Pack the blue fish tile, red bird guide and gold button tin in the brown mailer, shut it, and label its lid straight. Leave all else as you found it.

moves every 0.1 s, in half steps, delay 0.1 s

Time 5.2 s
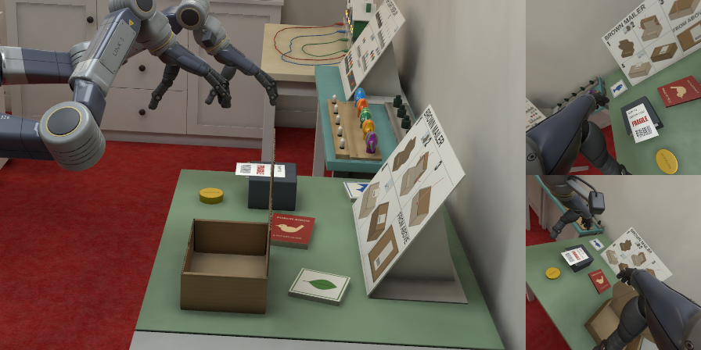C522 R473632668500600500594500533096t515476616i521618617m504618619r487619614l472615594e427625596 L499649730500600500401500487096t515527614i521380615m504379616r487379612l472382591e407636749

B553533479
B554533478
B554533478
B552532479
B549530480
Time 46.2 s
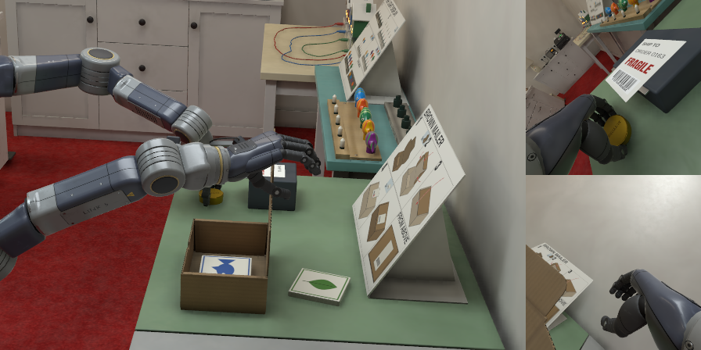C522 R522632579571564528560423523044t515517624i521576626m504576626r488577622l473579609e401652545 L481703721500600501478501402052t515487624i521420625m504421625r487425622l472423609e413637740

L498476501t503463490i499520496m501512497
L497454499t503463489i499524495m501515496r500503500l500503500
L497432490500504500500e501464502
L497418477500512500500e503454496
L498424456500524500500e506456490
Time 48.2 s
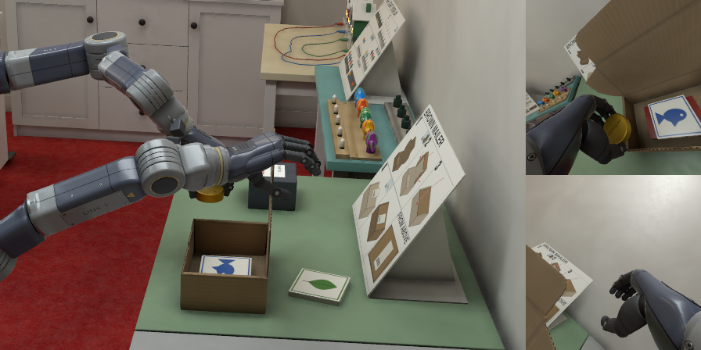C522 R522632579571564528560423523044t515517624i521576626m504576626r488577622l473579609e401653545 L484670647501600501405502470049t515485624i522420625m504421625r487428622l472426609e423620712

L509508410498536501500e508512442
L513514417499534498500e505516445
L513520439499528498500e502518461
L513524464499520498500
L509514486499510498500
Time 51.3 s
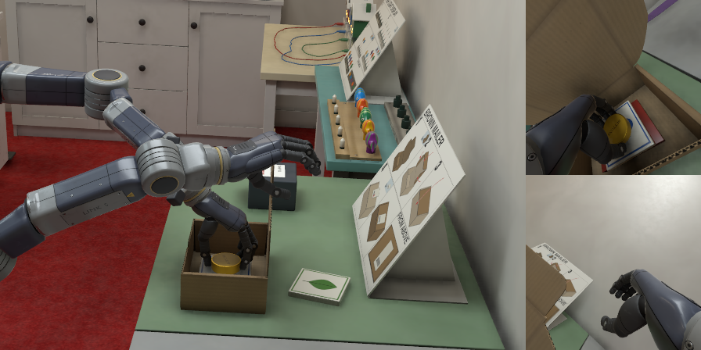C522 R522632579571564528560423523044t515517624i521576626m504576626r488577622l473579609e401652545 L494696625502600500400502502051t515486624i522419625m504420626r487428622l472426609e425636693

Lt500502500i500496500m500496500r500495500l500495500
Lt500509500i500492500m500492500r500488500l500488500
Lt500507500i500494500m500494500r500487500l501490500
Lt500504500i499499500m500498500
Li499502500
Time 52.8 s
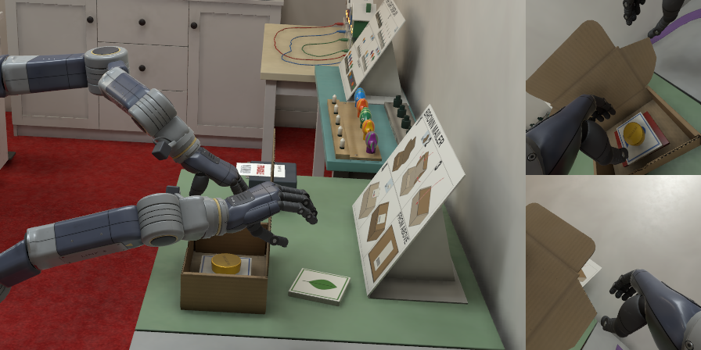C522 R522654579572564527560423522044t515517624i521576626m504576626r488577622l473579609e397667549 L490671625511599499401511504066t515494624i521413625m504413626r487412622l473410609e425623700

L507434505495504464500e494472523
L506434503495506464500
L506434503495506464500
L509432504495504464500
L510432502495504464500e494484514
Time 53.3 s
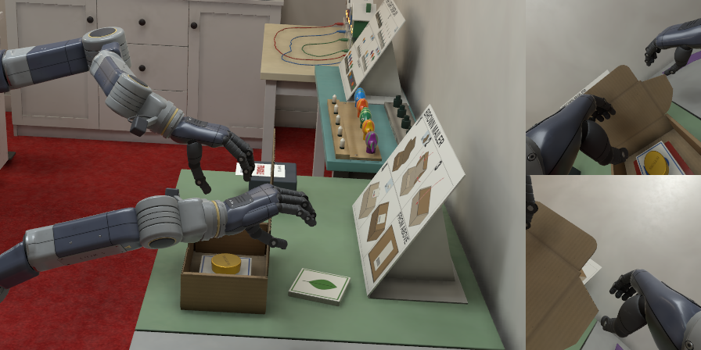C522 R522654579572564527560423522044t515517624i521576626m504576626r488577622l473579609e397667549 L493652626543590493410544507066t515494624i521413625m504413626r487412622l473410609e423616708

L512434501494504463500e495484512
L513436500494504463500
L517436502495504464500
L522438502497506463500
L525438501496506462500e500502500
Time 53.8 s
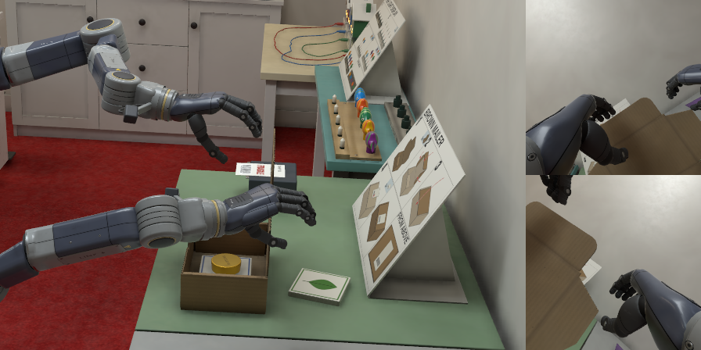C522 R522654579572564527560423522044t515517624i521576626m504576626r488577622l473579609e397667549 L498634626571570487431572507066t515494624i521413625m504413626r487412622l473410609e422613711

L529442499494504463500e502504495
L536446495494504463500
L545456495494504463500
L555472497495504464500
L561492496495504464500e512544462
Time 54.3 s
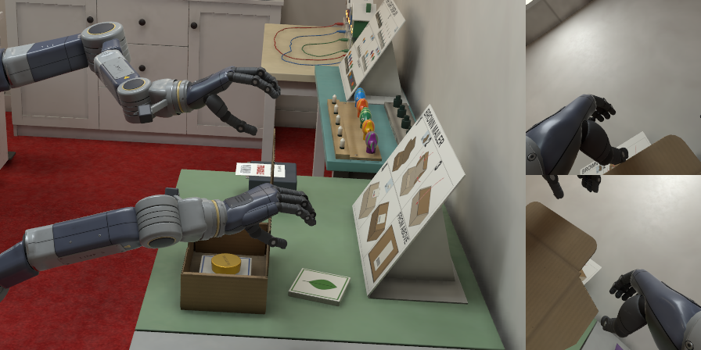C522 R522654579572564527560423522044t515517624i521576626m504576626r488577622l473579609e397667549 L508617624589541481460591506066t515494624i521413625m504413626r487412622l473410609e423616709

L555508494495504469500e511548456
L540516495496504475500e509542457
L524516499498504483500
L507506501498502492500
hold
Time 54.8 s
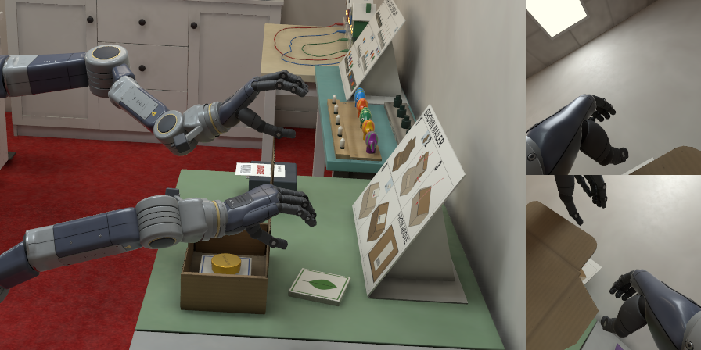C522 R522654578572564527560423522044t515517624i521576626m504576626r488577622l473579609e397667549 L522618622596517477484599504066t515494624i521413625m504413626r487412622l473410609e425626700

hold
hold
Lt500491500i500508500m500509499r500508500l500507500
Lt501495500i500502500m500501499r500506500l500506500
Lt501483499i500508500m500504499r500506500l499505500
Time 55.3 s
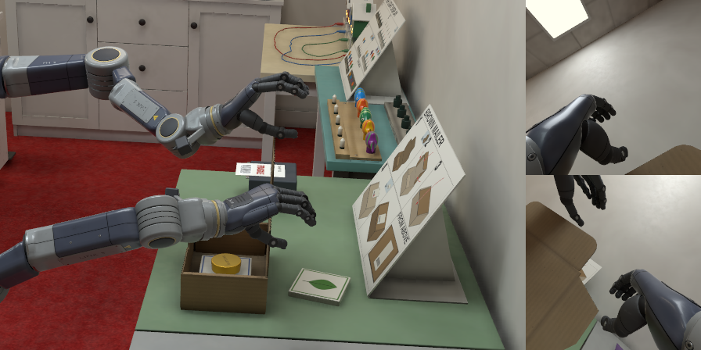C522 R522654579572564527560423522044t515517624i521576626m504576626r488577622l473579609e397667549 L522618622596516477485599504057t515489624i521417626m504418625r487416622l473416610e425626700

Lt500496500i500505500m500505500r500504500l499503500
Lt500497500m500505500r500505500l500504500
Li500503500m500504500
Lt501488498i500507499
Lt500501500i500501500
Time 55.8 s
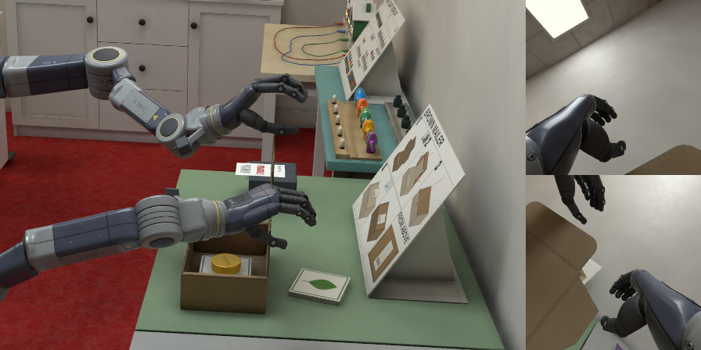C522 R522654579572564527560423522044t515517624i521576626m504576626r488577622l473579609e397667549 L522618622596516477485599504044t515482624i521423626m504423625r487423622l473421609e425626700

R496498502500498500500 L495506503
R498498501 L492520502
R499498503500498500500 L486528503500498500500
L477526503
L465518502
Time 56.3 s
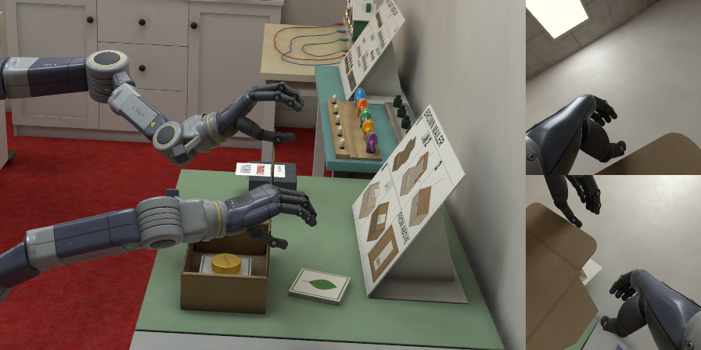C522 R522654579572564528560423523044t515517624i521576626m504576626r488577622l473579609e397667549 L520623622596516478485599504044t515483624i521424626m504423625r487423622l473421609e425628700

L459510503
L459510503e499500516
L465512502t500506501e499500512
L469520500e499504507
L470532502t499508500
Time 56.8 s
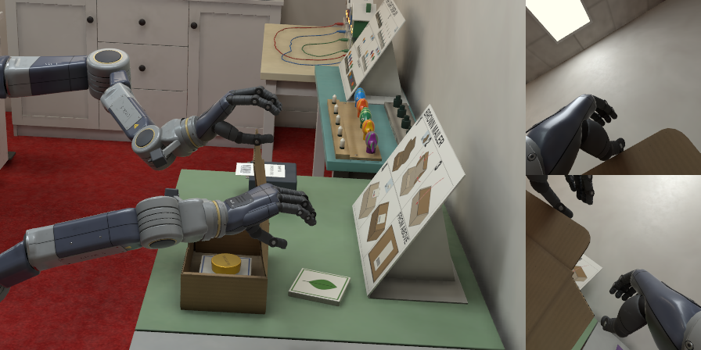C522 R522654579572564528560423523044t515517624i521576626m504576626r488577622l473579609e397667550 L510625623596516478485599503039t515477624i521424626m504423625r487423622l473421609e425629705

L470544502t499511500
L473558505t499515500
L480570506502500504500t499521501
L488576506504498507500t499526502
L489560506502498512500t498520500e498516505
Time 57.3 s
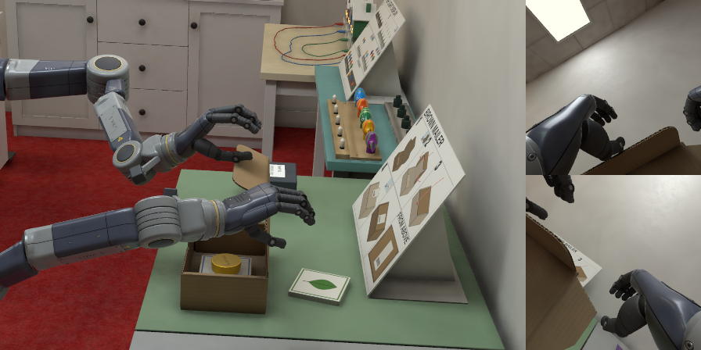C522 R521654578572564528560423523044t515517624i521576626m504576626r488577622l473579609e398667550 L502636623596518478483598504042t516481624i521424626m504423625r487423622l473421609e424633708

L488546504506500524500
L490528507508500528500
L494506514507500526500t498508500
L497474529506500520500t497508500
L493434544503500510500t496507501e488446547
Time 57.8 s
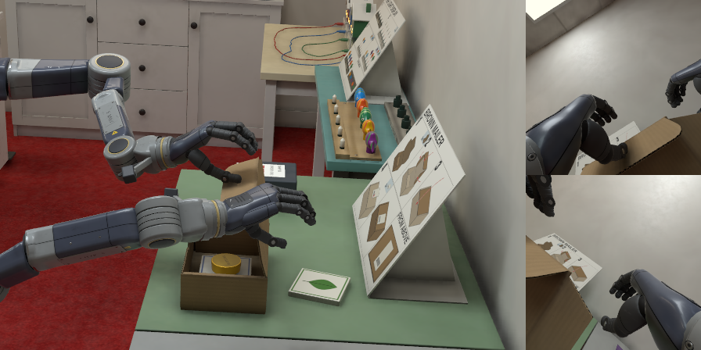C522 R521654578572564528560423523044t515517624i521576626m504576626r488577622l473579609e397667549 L499643625590538480463592508049t517487624i521424626m504423625r487423622l473421609e424633712

L490420564501502506500t496504500e478434566
L491428583503506510500t498500500e464436586
L505452597505508513500t499497500e454452594
L526474602505510513500t501493500e450466587
L544498601505510513500t502492500e454480571
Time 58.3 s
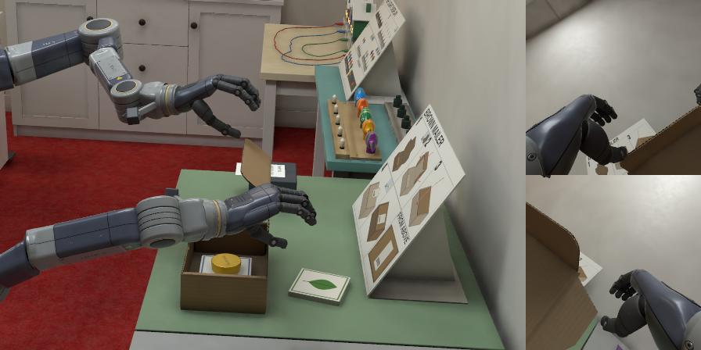C522 R522654579572564528560423523044t515517624i521576626m504576626r488577622l473579609e397667549 L500628645585548477454588513052t513490624i521424626m504423625r487423622l473421609e416618731

L556516595505510513500e466500551
L559534584504508512500e478518536
L562550572504508512500
L557568554504508512500
L549584533504508512500
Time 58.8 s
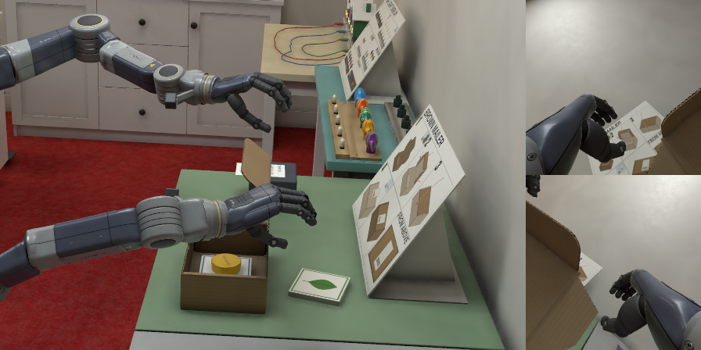C522 R522654579572564528560423523044t515517624i521576626m504576626r488577622l473579609e397667549 L516637668576559473445581521045t515483624i521424626m504423625r487423622l473421609e408619744

L536582513503506510500
L521568498501504506500
L508544494500502504500
hold
hold
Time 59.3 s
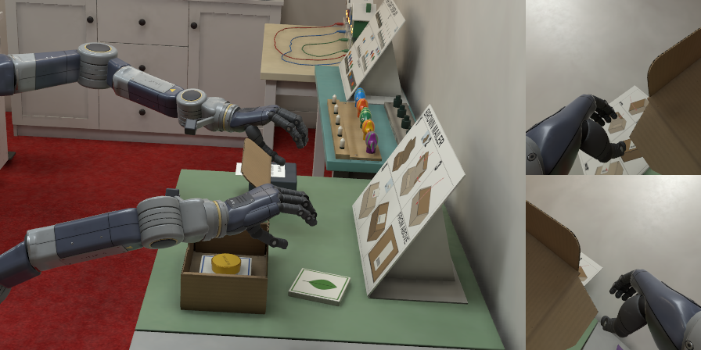C522 R522654579572564528560423523044t515517624i521576626m504576626r488577622l473579609e397667549 L523655670570564470440576525045t515483624i521424626m504423625r487423622l473421609e411634742

L497498499
hold
hold
hold
R497498499 L497496499
hold
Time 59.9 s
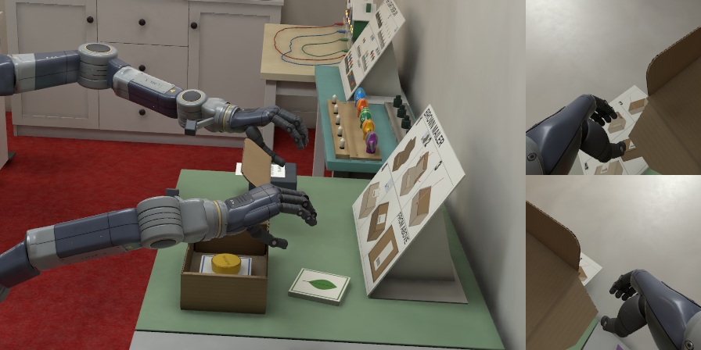C522 R522654579572564528560423523044t515517624i521576626m504576626r488577622l473579609e397667549 L523655670571564470440576525045t515483624i521424626m504423625r487423622l473421609e411634742

R497498499
hold
hold
R497500513 L496500488
R497502524 L494502476
R489504526 L487502475e506492490
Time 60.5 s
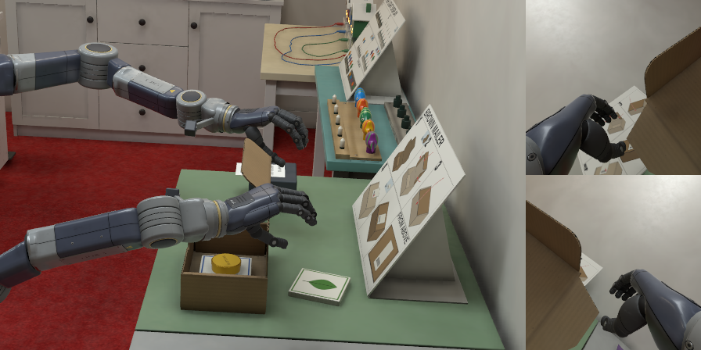C522 R522655580572564528560423523044t515517624i521576626m504576626r488577622l473579609e398667550 L523655668571564470441577525045t515483624i521424626m504423625r487423622l473421609e412634741

R480504522 L480504483
R469504514e481508485 L469504489
R463506510 L461508491
R459508512501496502500 L458510488501504502500
R457512518500492504500 L457512482499508503500t503500500
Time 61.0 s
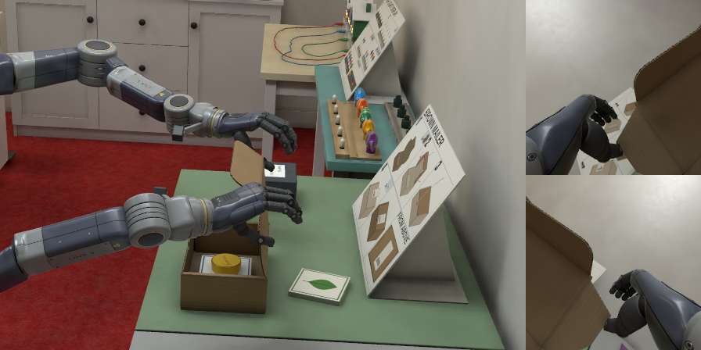C522 R515656584572564528560423523044t513518624i521576626m504576626r488577622l473579609e393670547 L516656664571564471441577525044t512483624i521424626m504423625r487423622l473421609e411633742

R461514525501488506500t504499500 L460514476498512505500t505500501
R466514531502484508500 L463514467497516508500t507500501
R475516538502476512500t507500501 L469516462499522512500t509500501
R483518536503472514500t507500501 L480516461498528514500t509500500
R489512535503470514500t506501501 L488512464497530515500
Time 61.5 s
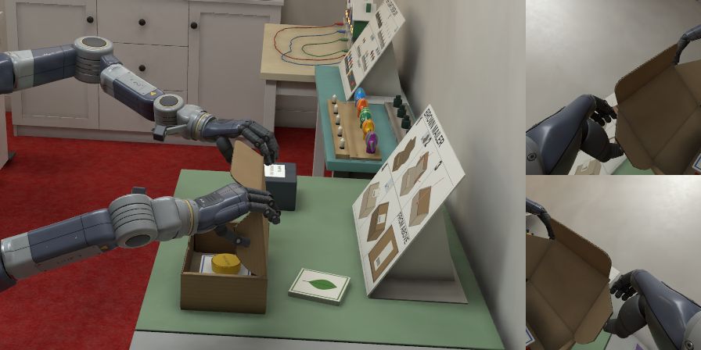C522 R506660591561569538561428532045t514516624i521576626m504576626r488577622l473579609e389672546 L507660657560569461440572534045t515483625i521424626m504423625r487423622l473421609e409632745

R492510536501468515500 L490510467497532515500
R488508533501470515500t504502500 L485510467497532515500t504498500
R482512530503472514500 L482512469497528513500
R476520524503480510500e512494505 L475520477498520510500t501495500i500502500r500505499l500506500
R471526517503488505500t504503500 L469526484498514505500t500491499i500505499m500502500r500502500l500501500
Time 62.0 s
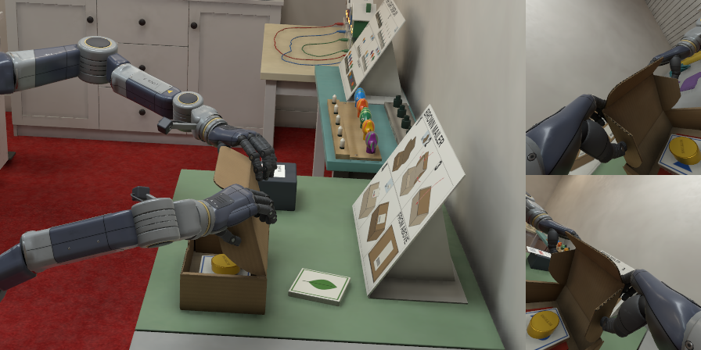C522 R502664599539575553560435547045t515517625i521576626m504576626r488577622l473579609e396668549 L503664649538575446441565548045t516483624i521423626m504423625r487424622l473421609e412631741

R465528511502494504500 L464528492t499494499r500504500l500504500
R465530507 L463530494t501494499i500505499m500503500r500504500l500504500
R466534504t503502499 L464534496t502496500i500504500
R468534503 L465536498t503499500i500503500m500501500
R470534502 L467536497t503500500i500502500m500499500
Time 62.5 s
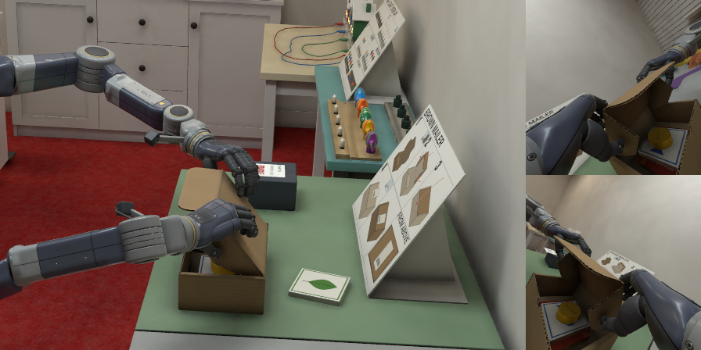C522 R494673601536575555559436549044t516518624i521577626m504576626r488577622l473579609e390674548 L495672648535575444442564550038t514478624i521426625m504426625r487430622l472428609e409637744

R474532502t502502500 L474534498t503501500
R485520501i500498500 L483522498i500501500
Rt501502500 L493508499501500502500t502500500
Rt501502500
Lt502500500
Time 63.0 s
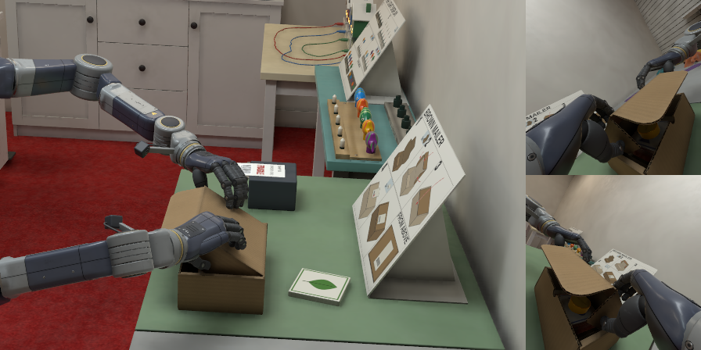C522 R490678601536575555559436549045t516517624i521578626m504576626r488577622l473579609e385680549 L490678648534575444442564550041t514481624i520425625m504425625r487430622l472428609e407643746

R498496496t501497500i501502499m500505499r500504500l500504500
R502484481500504500500t501492500i501507499m500508499r500508500l500507500e503486487 L502504508500502500500
R500468466499508498500t501492500i500508500m500507500 L507508514500504500500
R488458468496520497500t501494500i500505500l500504500 L510510515
R474458480495530498500t499498500 L512510510
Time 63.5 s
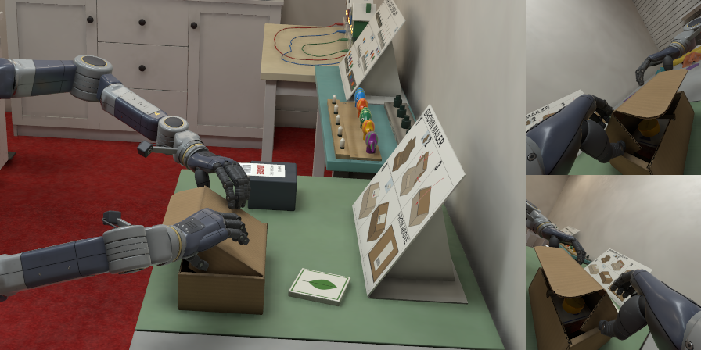C522 R490674596539575553561436547060t517509624i521585625m504584625r488585622l473586609e385678547 L491679649533575443443564552043t515482624i521424625m504425625r487430622l472428609e407644746

R465462493493536499500t498500500i500499500 L511508503
R462466500495536498500 L510508502
R461466502494536497500t499501500 L507506501t500500501
R463468503494536497500e478504493
R464468505495536498500 Lt499500500
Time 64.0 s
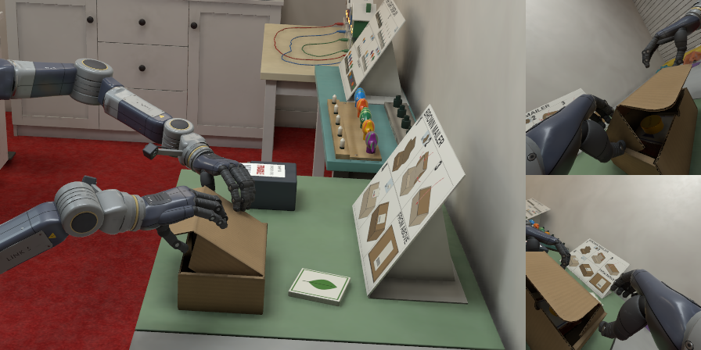C522 R481664594554577533572437529060t515509624i521584625m504584625r488585622l472587609e374678540 L494680650533575443443564552042t516482624i521424625m504425625r487430622l472428609e407645745

R465468502495536498500
R466466504494536497500
R465466507494536497500
R465470525495536498500
R468474546495534498500e567492537
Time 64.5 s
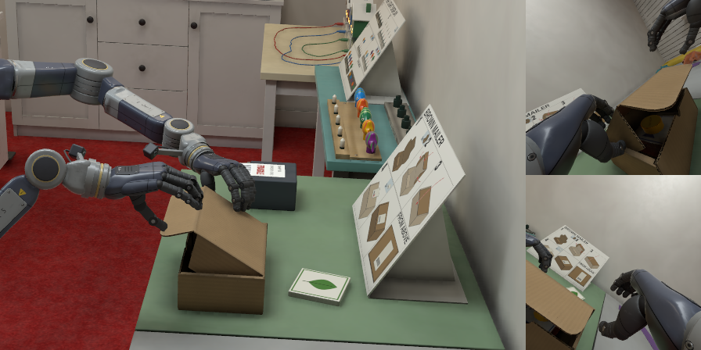C522 R472656595563577509576436507060t515509624i521584625m504584625r488585622l472587609e375683546 L494680650533575443443564552042t515481624i521424625m504425625r487430622l472428609e407645745

R478484575495524498500e578482541
R489496596e579480552
R497502603e573482559
R498506600e563482560
R498504582500500500500e549484551
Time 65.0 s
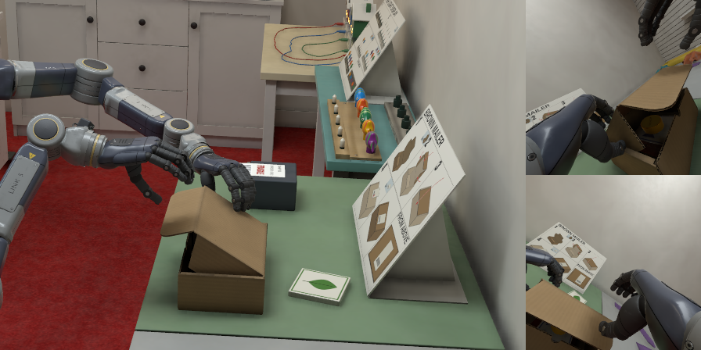C522 R468653618564576498576435498060t515509624i521584625m504584625r488585622l472587609e393680558 L494680650533575443443564552042t515481624i521424625m504425625r487430622l472428609e408645745

R498502557e532488540
R500502530
R498500510
hold
hold
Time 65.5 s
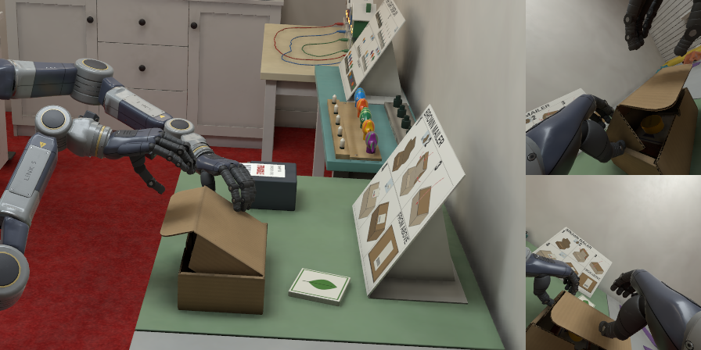C522 R468654628564576498576436498060t515509624i521584625m504584625r488585622l472587609e401678567 L494680650533575443443564552042t515481624i521424625m504425625r487430622l472428609e407645745

hold
R499500498
R504510498
R512530498499500503500
R520544499
R520548499501498502500
R518544500e478518493
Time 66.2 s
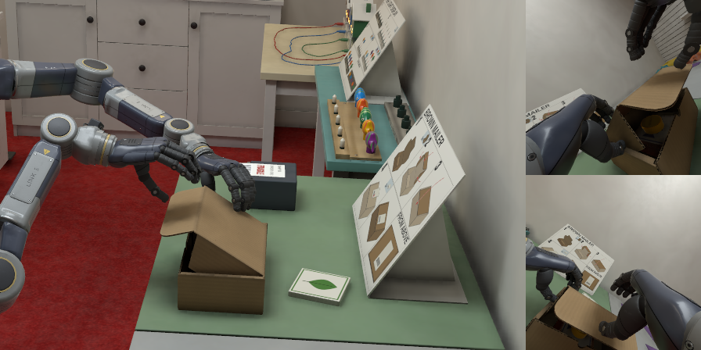C522 R471660628563577498577437498060t515509624i521584625m504584625r488585622l472587609e398681567 L494680650533575443443564552042t515481624i521424625m504425625r487430622l472428609e407645745

R518540500e486512494
R520534499e489508497
R521528498
R524522499
R526518498t501501500
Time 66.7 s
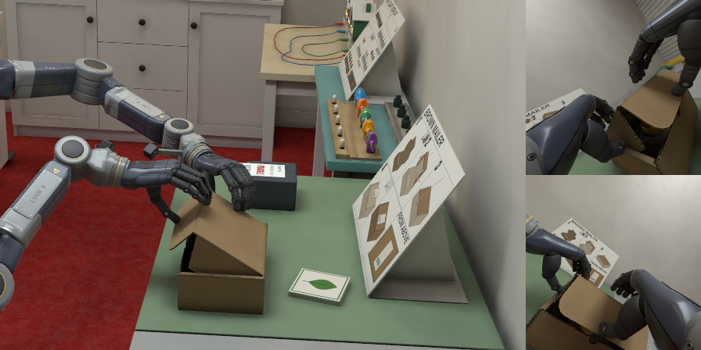C522 R476670628563578499578437498060t515509624i521584625m504584625r488585622l472587609e394684566 L494680650533575443443564552041t515481624i521424625m504425625r487430622l472428609e408645745

R524514499
R524510499
R517506498
R508502498t501503501
hold
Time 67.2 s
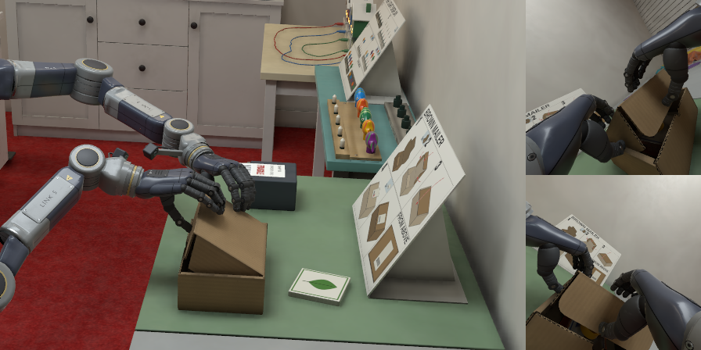C522 R482673628563578499578437498062t515508624i521584625m504584625r488585622l472587609e395684566 L494680650533575443443564552041t515481624i521424625m504425625r487430622l472428609e408645745

R502500499t501504501
hold
hold
hold
R502504499500502504500t500503499
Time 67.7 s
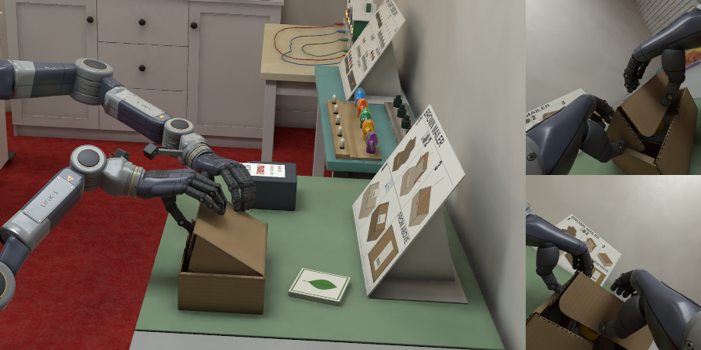C522 R483674628563578499578437498060t515509625i521584625m504584625r488585622l472587609e395684566 L494680650533575443443564552041t515481624i521424625m504425625r487430622l472428609e408645745

R506510499501502511500
R509514500501502520500
R508514498500502527500t501502500
R504512500499500528500
R502514499499500525500e524474503
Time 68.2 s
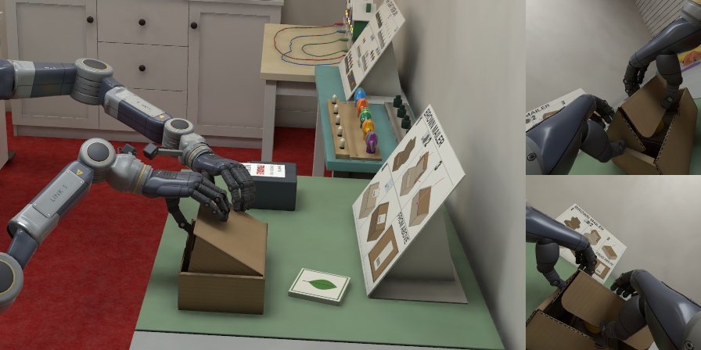C522 R484676628551586498586449497059t515510624i521584625m504584625r488585622l472587609e399681568 L494680650533575443443564552041t515481624i521425625m504425625r487430622l472428609e408645745

R499516498502500521500
R496516497502500521500 Li500498500m500498500r500493500l500493500
R495514498500500527500 Lt500503500
R493510499500500531500i499499500
R487516500500500531500 Lt500504501
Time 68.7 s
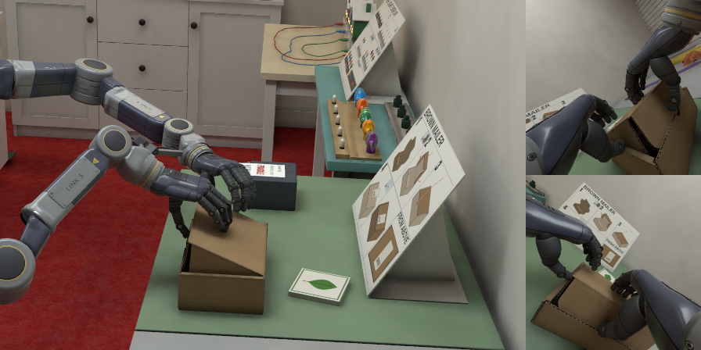C522 R483680628531595499595469497062t516509624i521585625m504586625r488585622l472587609e404675570 L494680650533575443443564552041t515480624i521424625m504424625r487425622l472423610e408645745

R480524501500500527500t499500500m501497500
R482528500500500518500t499498500 Lt499504501
R487526500501500511500m501495500 Lt499505501
R493518499m500495500
R496504497 L498500501
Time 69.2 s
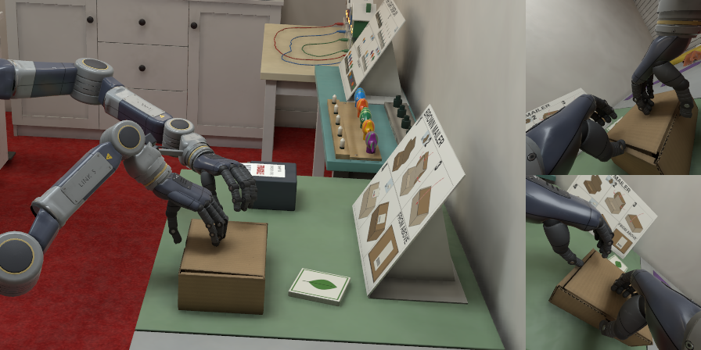C522 R479685628512599499599488497060t515510624i520584625m505586625r488585622l472587609e406674572 L494680650533575443443564552042t516481624i521424625m504423625r487423622l472421609e408645745

R494482492 L499482507t499506500
R491460487 L499462516
R491448487m500501500e515474490 L498452522t500501500e494468514
R491452487 L497456520t500498500e493472513
R494472492m500502500 L498472510t500497500
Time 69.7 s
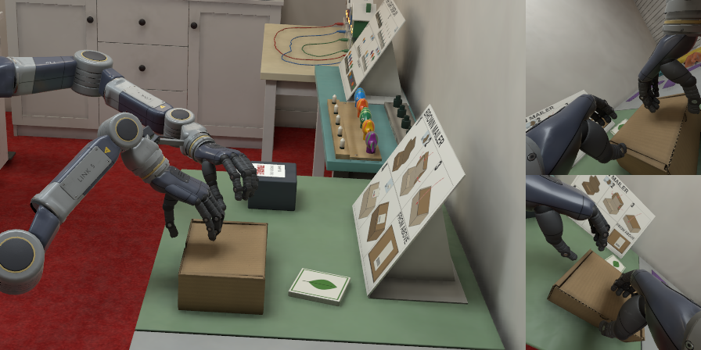C522 R477679626511599500599489497059t515509624i520584625m504582625r488585622l472587609e408671571 L494674653533575443443564552048t515486625i521424625m504423625r487423622l472421609e407640747

hold
hold
hold
hold
Lt500502500i500495501m500505498r500501500
Lt500511501i498486502m501520488r501514494l501506499
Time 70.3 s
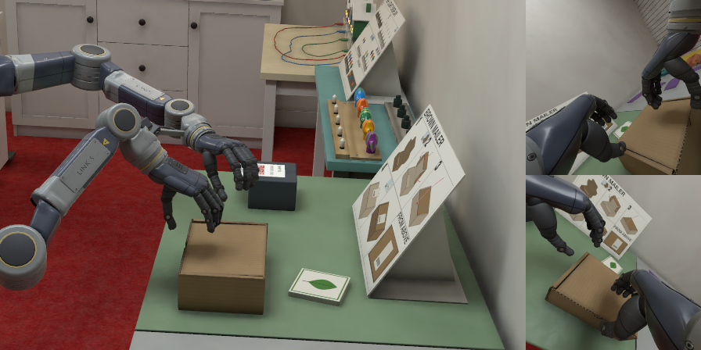C522 R477676625511599499599489497060t515509624i520584625m504584625r488585622l472587609e409669570 L494671654533575443443564552045t515483625i521424625m504423625r487423622l472421609e406637748

Lt500521500i496478500m501527472r502533475l504524491
Lt500525498i495480498m502525459r502534456l507539471
Li498485497m501512465r502518459l504530458
Lt500509498i498493498m501504484r501505475l503513465
Li499497499m501502493r500500491
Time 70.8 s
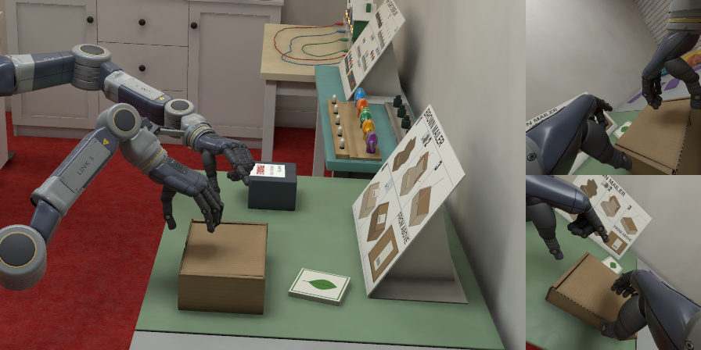C522 R477676625511599499599489497060t515509624i520584625m504584625r488585622l472587609e409669570 L494671654533575443443564551068t515509624i516397625m506456582r490460579l479461580e406637748

Lm500501496
Lr500500498l501500498
L497498504t501491501i500504501r500499496l500499496
L493498526501492497500t501484502i500511502
L489500553503482496500t500485501i500512501
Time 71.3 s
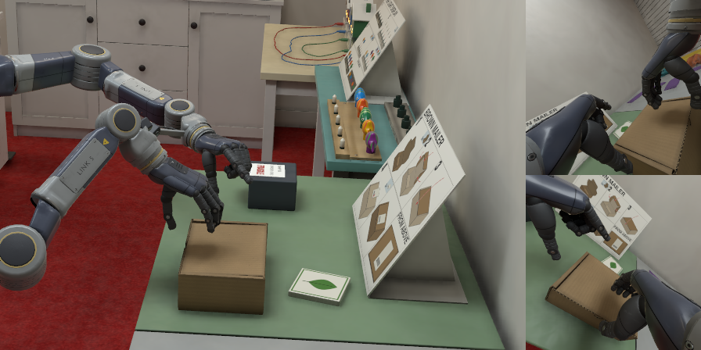C522 R477676625511599499599489497060t515509624i520584625m504584625r488585622l472587609e409669570 L494671655533575443443564552069t515510624i515396624m506457574r490460568l479461562e406637748

R497498499 L482502579503472494500t500488500i500513500
L479502594503466492500t500490500i500511500
L480502600503464494500t500494500i500505500
L483502601505464493500t500496500i500505500
L483502601505462493500t500498500
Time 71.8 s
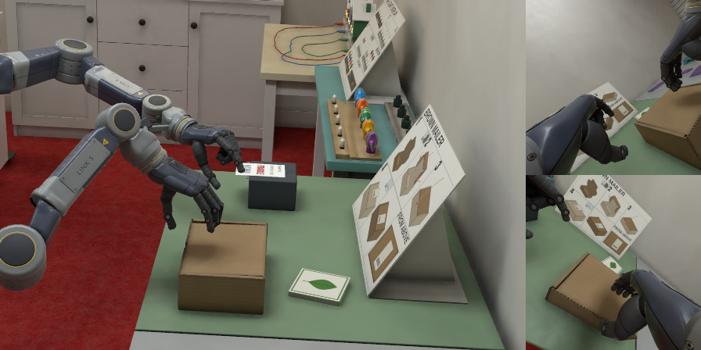C522 R477676625511599499599489497060t515509624i520584625m504584625r488585622l472587609e409669570 L491671677551574456435566537039t515489625i515415626m506457574r490460566l479461559e392637761

L480504600505462493500t501486498i501515499m500500498r500500498l500500498e440512529
L480504600505464493500t500496500i500505500m500499500r500500499l500501500e441510526
L482502600503464492500t499503500i499498500r500500501l500500501e445518520
L484504599503464492500m500500501r500500501e449520515
L486502595505464493500e456516511
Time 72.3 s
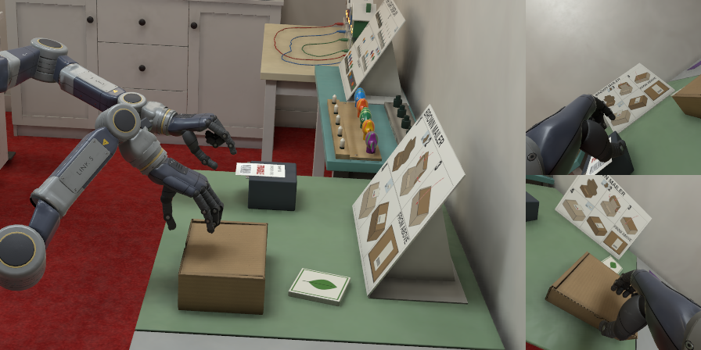C522 R477676625511599499599489497060t515509624i520584625m504584625r488585622l472587609e408669570 L487672706567571480431570515029t515483624i515422625m506456574r490460566l479461559e374641769

L488502576504470495500i500499500
L490500555503480496500
L492500529501490497500
hold
hold
